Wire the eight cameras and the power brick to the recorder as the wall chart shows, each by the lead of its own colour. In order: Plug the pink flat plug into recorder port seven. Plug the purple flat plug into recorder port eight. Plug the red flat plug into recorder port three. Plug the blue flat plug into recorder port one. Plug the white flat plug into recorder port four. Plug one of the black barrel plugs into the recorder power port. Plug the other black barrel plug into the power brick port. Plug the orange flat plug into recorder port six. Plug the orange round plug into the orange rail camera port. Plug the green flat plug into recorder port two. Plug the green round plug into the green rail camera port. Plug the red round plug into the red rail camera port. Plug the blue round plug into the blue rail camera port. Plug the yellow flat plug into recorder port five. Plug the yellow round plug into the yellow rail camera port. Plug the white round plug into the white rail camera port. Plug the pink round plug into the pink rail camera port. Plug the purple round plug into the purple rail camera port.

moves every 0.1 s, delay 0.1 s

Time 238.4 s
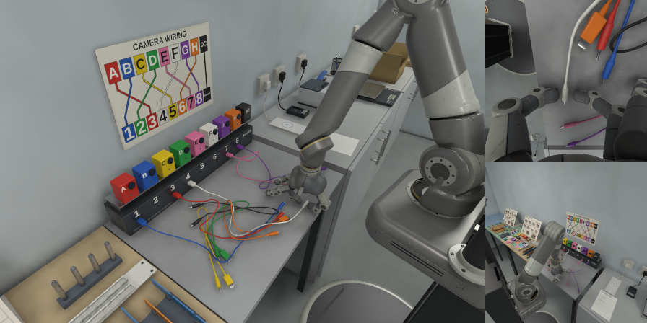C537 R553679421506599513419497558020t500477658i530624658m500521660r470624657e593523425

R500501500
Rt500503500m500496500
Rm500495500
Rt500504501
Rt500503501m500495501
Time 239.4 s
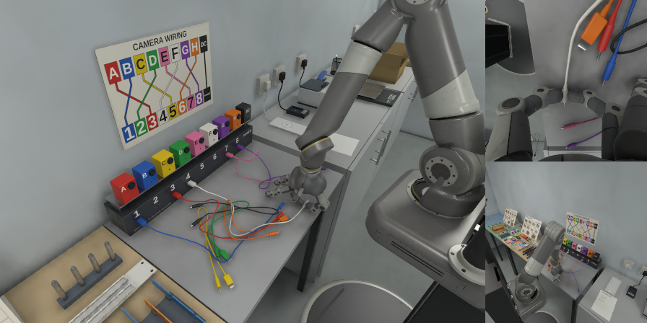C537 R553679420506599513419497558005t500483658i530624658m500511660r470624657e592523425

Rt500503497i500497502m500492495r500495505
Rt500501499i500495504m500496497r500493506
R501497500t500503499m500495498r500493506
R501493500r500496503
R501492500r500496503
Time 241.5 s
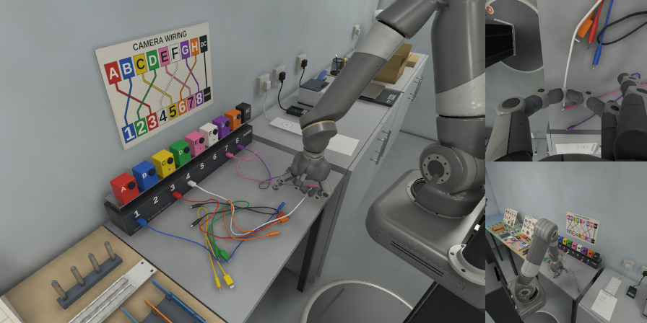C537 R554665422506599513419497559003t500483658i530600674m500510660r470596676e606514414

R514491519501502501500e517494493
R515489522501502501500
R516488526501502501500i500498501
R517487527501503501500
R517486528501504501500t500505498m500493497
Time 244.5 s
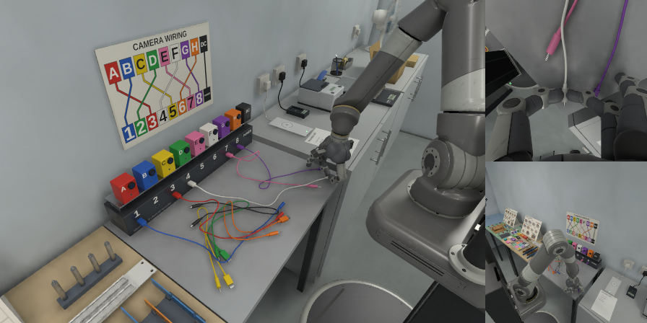C537 R582677456499600504467496594003t500484658i530597675m500510661r470594676e622521431

Rt500499500m500501500
Rt500497500m500502500
Rt500496500m500504500
Rt500495500i500501500m500506500r500502499
Rt500494500i500511495m500510500r500516492
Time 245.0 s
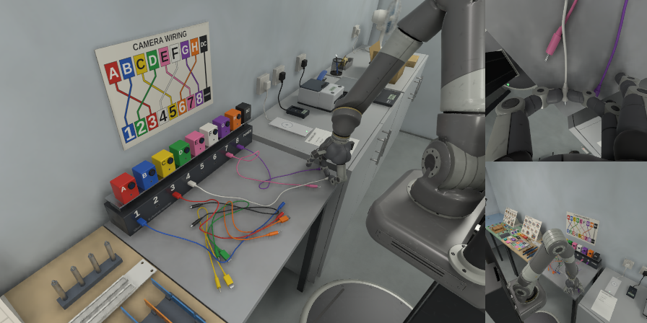C537 R582678456499600505467494594008t500481658i530597675m500513661r470594676e622521430

Rt500496500i500518490r500520489
Ri500521486m500505500
R500502500i500519486r500515489
Ri500515487r500512491
Ri500507494m500500499
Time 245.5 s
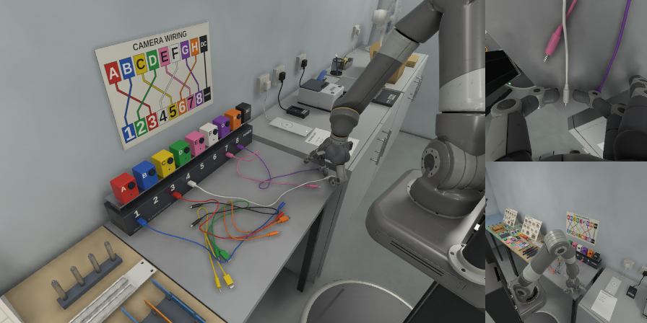C537 R582679456500600503467497594021t500477658i530621660m500521661r470616664e622522432

Rr500506495
Ri500502498
hold
Ri500504496
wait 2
R500499500i500502498
R500497500
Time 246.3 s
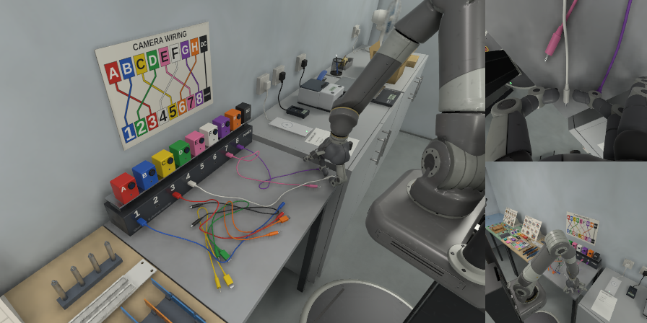C537 R582679456501600503467497594021t500476658i530622659m500521660r470624657e622522433

R500494500
R500490500i500505496
R500484500
R500479499i500504497
R500478499i500501499
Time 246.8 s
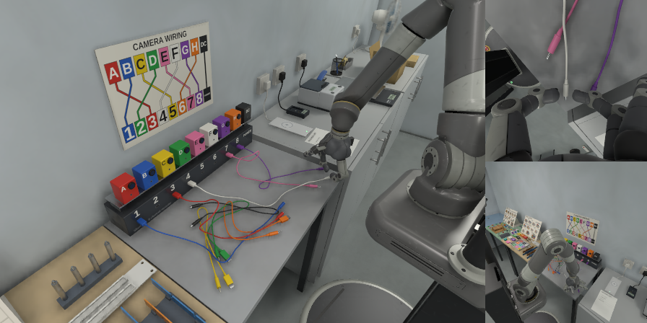C537 R582671456501600503467497594021t500476658i530625656m500521660r470624657e625518426

R500480500
R500485501
R500490501
Ri500502498
R500499500
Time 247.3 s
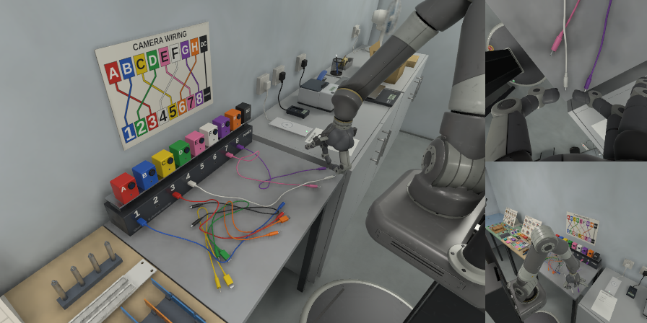C537 R582664456501600503467497594021t500476658i530623659m500521660r470624657e627514419

hold
hold
R497500498500498500500i500502498
R493499495500496500500t500503499i500501499m500496499r500498502
R486497490501492500500t500503500i500502498m500498500r500501500
R478496485501487500500t500503498i500501499m500495498r500498502e494499497
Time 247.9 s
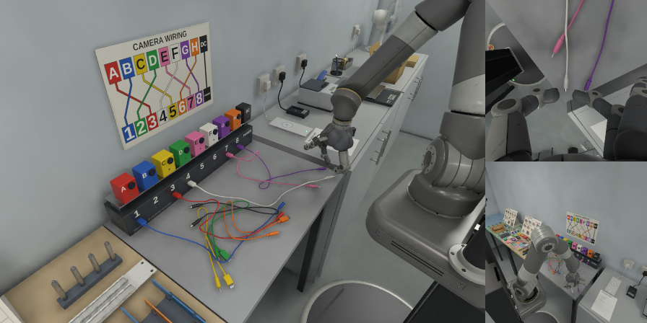C537 R580664454500600503463497593019t500477658i530622659m500520660r470624657e626514418

R469495478501477500500t500501500i500503497m500500501r500501499e493500499
R462494473502468500500t500502499i500502498m500496499r500498502e490499499
R460493471502463501500t500499501i500503497m500501501r500501499e490500501
R460493471502461501500t500500501i500505496r500501499e492502504
R462494473502459502500
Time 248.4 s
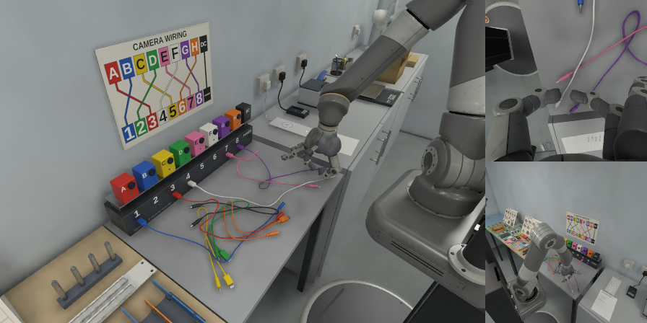C537 R561660441498600507420494559014t500479657i530621660m500517659r470624658e621514418

R463494474501458502500i500504496
R463495474501459502500i500501499
R462497474500459503500
R461499473500459503500e489517529
R460500473500461503500e483520531
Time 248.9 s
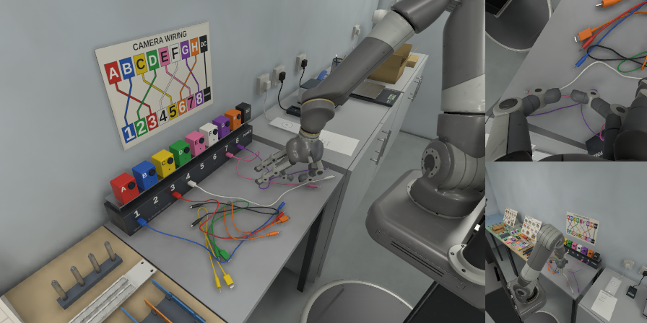C537 R539658426489599504402490482015t500479658i530625656m500518660r470625657e615520429

R457503471500463503500
R455505469499466503500
R452506467499476502500
R450507466500487501500e451521506
R450508464500495501500e449520498
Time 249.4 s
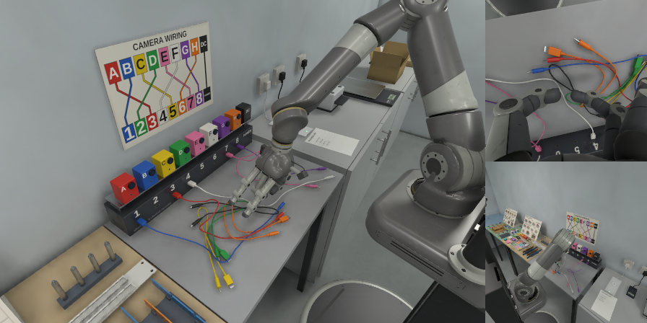C537 R514660408486599495430487430015t500479658i530625657m500518660r470625657e594533439

R454510467e452519492
R466513476e462516492
R479515486e474513495
R491512494
R498509499
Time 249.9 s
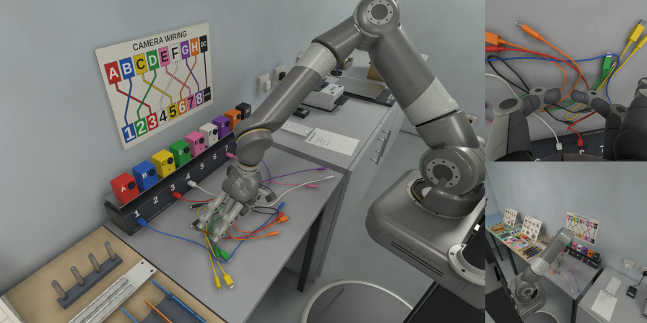C537 R495667395486599495431487428015t500479658i530625657m500518660r470625657e575541436

hold
hold
hold
hold
hold
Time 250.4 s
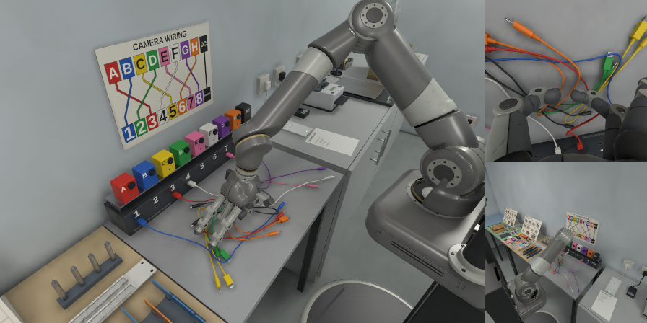C537 R495669395485599495431486429015t500479658i530625657m500518660r470625657e575542436

R500510500
R500520500
R499520500
R500514501
R501509500
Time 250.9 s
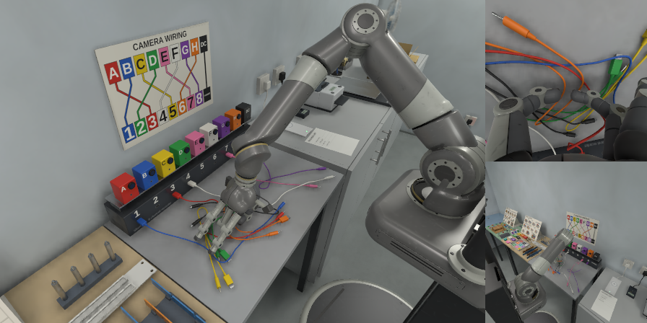C537 R495677395485599495431486429015t500479658i530625657m500518660r470625657e571545437

R501507500
R500505500
R500503500
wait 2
R500501500t500504500m500496500
Rt500505500
